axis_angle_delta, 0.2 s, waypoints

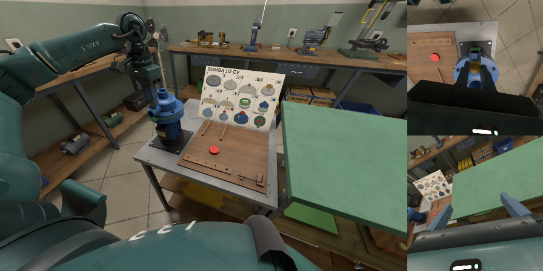R 214 -502 483, 86 4 -50, -4 -99 -14, 110. L 465 362 257, 0 -1 -100, 28 96 -1, 25. Base. Head 20 42. Camera 107 29 497, 69 26 -68, 35 -94 0

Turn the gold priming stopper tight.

left position: 0.0 0.0 0.0; gripper: 4.0
base: 0.0 0.0 0.0
head: -0.1 0.0
